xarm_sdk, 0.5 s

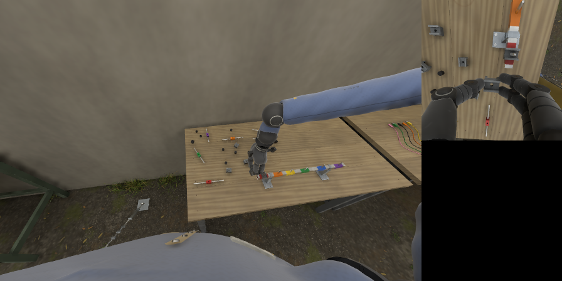R 553 -159 136, 0 0 -100, -95 -31 -1, 27, tips 0 -26 176, 15 24 178, -15 24 178. Base. Camera 134 7 830, 63 10 -77, 16 -99 0
arm.set_servo_cartesian([553.3, -159.0, 136.4, -179.7, 0.2, -72.2])
arm.set_gripper_position(152)
arm.move_thumb(0.0, -25.7, 176.2)
arm.move_index(15.2, 24.3, 177.7)
arm.move_middle(-15.2, 23.9, 178.0)
base.move(0.0, 0.0, 0.0)

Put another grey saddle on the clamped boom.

arm.set_servo_cartesian([557.0, -289.0, 180.6, -179.7, -0.2, -72.6])
arm.set_gripper_position(71)
arm.move_thumb(0.0, -19.1, 173.8)
arm.move_index(15.2, 19.3, 176.4)
arm.move_middle(-15.2, 18.5, 176.5)
base.move(0.0, -0.1, 0.0)
